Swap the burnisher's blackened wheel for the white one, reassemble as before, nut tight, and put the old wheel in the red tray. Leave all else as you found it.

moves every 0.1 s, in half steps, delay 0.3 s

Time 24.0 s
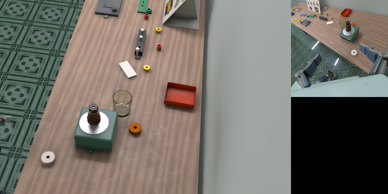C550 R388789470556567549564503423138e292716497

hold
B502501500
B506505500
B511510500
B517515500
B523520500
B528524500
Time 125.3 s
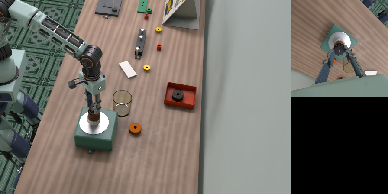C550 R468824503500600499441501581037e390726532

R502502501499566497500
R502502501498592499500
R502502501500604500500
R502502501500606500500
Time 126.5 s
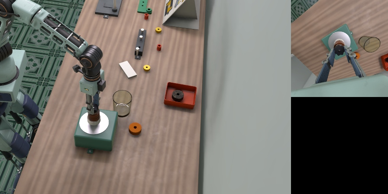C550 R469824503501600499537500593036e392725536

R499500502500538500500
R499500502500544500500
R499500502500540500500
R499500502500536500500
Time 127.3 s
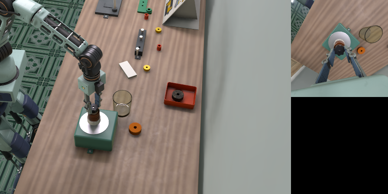C550 R468824503501600499570500572038e393725538

hold
hold
R500500500500504500519
hold
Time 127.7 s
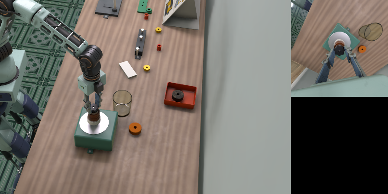C550 R468824503501600499570500571037e393725538

hold
hold
R500496500
R500478500
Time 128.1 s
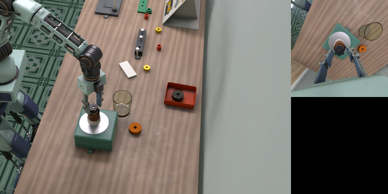C550 R468824503501600499571500570056e393725538

R500456500
R492440504
R482434510500500500540
R467428517500500500540
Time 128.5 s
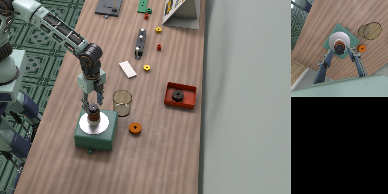C550 R468819503501600499572500570057e392724539

R454426523502500501540
R455442521502500501540
R468466515499500502534
R485486509
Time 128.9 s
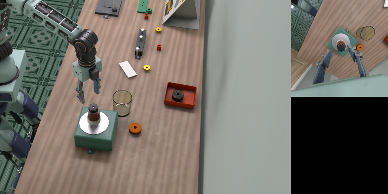C550 R461804507502600499572499570076e382720544

hold
hold
hold
hold
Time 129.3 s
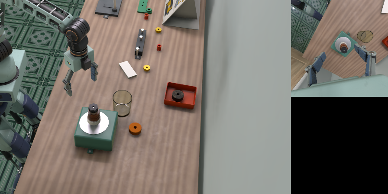C550 R457799509501600499572500570110e378718547

hold
hold
hold
hold
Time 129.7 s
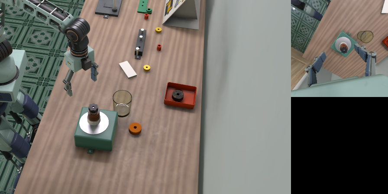C550 R457799509501600499572500570110e378719547

hold
hold
hold
hold
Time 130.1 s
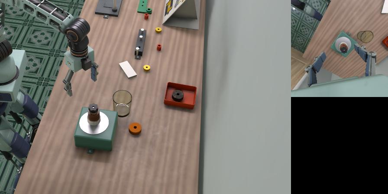C550 R457799509501600499572500570110e378719547

done
